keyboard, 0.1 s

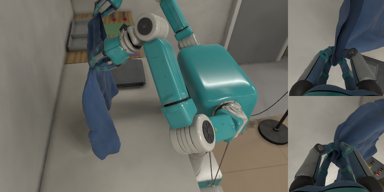R -195 377 875, -72 60 -35, 67 44 -60, 0, tips 0 -9 124, 8 0 125, 0 5 127, -9 0 124. L -147 381 542, -78 60 14, 48 43 77, 4, tips 0 8 124, 7 0 126, 0 -9 126, -7 0 126. Base. Camera 946, 0 69 72, 100 0 0

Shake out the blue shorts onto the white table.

R> x1 L> x4
